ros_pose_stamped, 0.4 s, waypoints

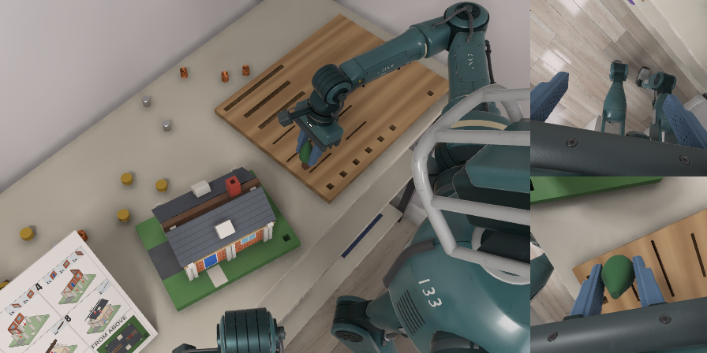R 331 -339 105, 15 14 -98, 71 -71 0, 33. L 350 187 261, 0 0 -100, 0 -100 0, 110. Base. Camera 295 368 1114, 10 -53 -84, -98 -18 0
right_pose: {position: {x: 0.3308, y: -0.3391, z: 0.1047}, orientation: {x: -0.919, y: -0.380, z: -0.095, w: 0.037}}
right_gripper: {position: 0.0329}
left_pose: {position: {x: 0.3496, y: 0.1874, z: 0.2612}, orientation: {x: -1.000, y: 0.000, z: 0.000, w: 0.000}}
left_gripper: {position: 0.1100}
base: {forward: 0.0000, left: 0.0000, turn_left: 0.000}

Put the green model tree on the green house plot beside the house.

right_pose: {position: {x: 0.3458, y: -0.2129, z: 0.1029}, orientation: {x: -0.929, y: -0.354, z: -0.096, w: 0.036}}
right_gripper: {position: 0.0283}
left_pose: {position: {x: 0.3492, y: 0.1874, z: 0.2611}, orientation: {x: -1.000, y: 0.000, z: 0.000, w: 0.000}}
base: {forward: -0.0001, left: 0.0001, turn_left: 0.000}
